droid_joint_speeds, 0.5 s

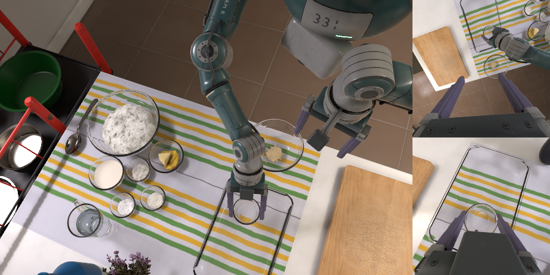R joints 59 12 -89 58 -133 46 -134, 477 -43 64, 45 17 -88, 28 -96 -4, 69. L joints 91 15 -65 88 -90 113 61, 343 50 354, 2 -3 -100, -20 -98 2, 80. Torso joints 613. Camera 633 -16 970, -32 -21 -92, -38 92 -8

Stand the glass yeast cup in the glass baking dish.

[-0.07, -0.11, -0.04, -0.24, 0.00, -0.14, -0.11, 0.20, 0.00, 0.00, 0.00, 0.00, 0.00, 0.00, 0.00, 0.00, 0.000]
